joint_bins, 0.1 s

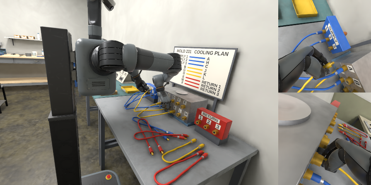R joints 88 17 -97 64 -101 87 -19, 549 32 876, 20 20 -96, 3 -98 -19, 10, tips 15 36 122, 25 61 125, 6 63 124, -14 43 56. L joints 66 96 -83 131 -124 48 -4, 481 211 961, 58 -60 -55, -12 -73 68, 8, tips 17 -33 124, 25 -60 125, 6 -56 125, -14 -43 57. Torso joints 684. Base. Camera -32 -742 1279, 40 87 -30, 92 -39 8

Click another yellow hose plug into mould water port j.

128 130 129 129 128 127 129 0 128 128 128 128 128 128 128 128 128 128 128 128 128 128 128 128 128 128 128 0 128 128 128 128 128 128 128 128 128 128 128 128 128 128 128 128
